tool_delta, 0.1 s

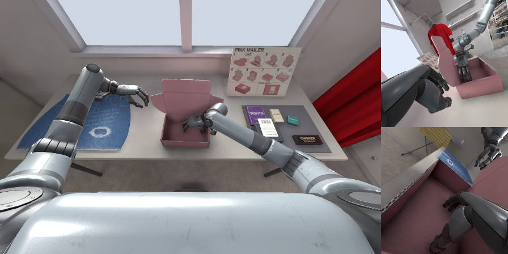R 18 650 379, -1 100 5, -98 -2 21, 88, tips 17 -6 124, 28 99 125, 6 99 125, -17 99 121. L -254 514 460, 41 90 -14, -89 36 -27, 15, tips 17 -31 123, 25 -63 125, 6 -63 124, -14 -62 121. Base. Camera 668, 0 85 53, 100 0 0

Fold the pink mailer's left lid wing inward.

R502496516502502500485t500506501i500499500m500500501r500500500 L473484505499500500494t500497500i500504500m500504500r500504500 B500500500
